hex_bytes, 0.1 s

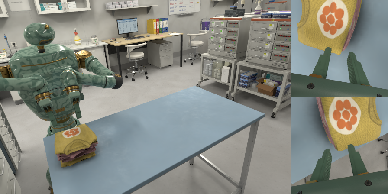R -474 483 777, 33 86 -38, 40 -50 -77, 32. L -376 483 837, 19 86 -47, -44 50 74, 32. Base. Camera 606, -3 43 90, 100 7 0

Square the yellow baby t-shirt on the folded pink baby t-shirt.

8108267BD8527FF7E7A907FF7D97AE79880C811A7B800800800
